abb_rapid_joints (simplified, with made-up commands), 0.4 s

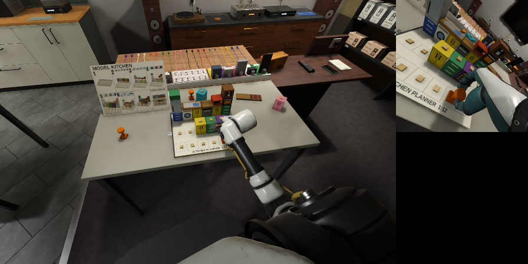R joints 4 22 105 10 -74 20, 465 -363 73, 0 -1 -100, 97 -26 0, 28, tips 15 24 124, 24 66 125, 7 67 125, -10 43 56, -22 41 51. Torso joints 443. Base. Head -24 50. Camera 61 -35 695, 58 -26 -77, -41 -91 0
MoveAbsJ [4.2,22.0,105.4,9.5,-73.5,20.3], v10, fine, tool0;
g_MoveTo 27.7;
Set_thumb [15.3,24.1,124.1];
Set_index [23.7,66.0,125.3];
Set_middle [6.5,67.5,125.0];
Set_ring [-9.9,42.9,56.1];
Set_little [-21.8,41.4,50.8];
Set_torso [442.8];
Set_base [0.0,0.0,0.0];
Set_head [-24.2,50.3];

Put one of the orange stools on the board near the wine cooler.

MoveAbsJ [4.2,21.8,105.0,9.4,-73.1,20.2], v10, fine, tool0;
g_MoveTo 13.1;
Set_thumb [15.3,27.1,123.2];
Set_index [24.1,64.4,124.7];
Set_middle [6.2,66.1,124.1];
Set_ring [-10.1,42.7,56.0];
Set_little [-21.1,40.6,51.5];
Set_base [0.1,0.1,0.0];
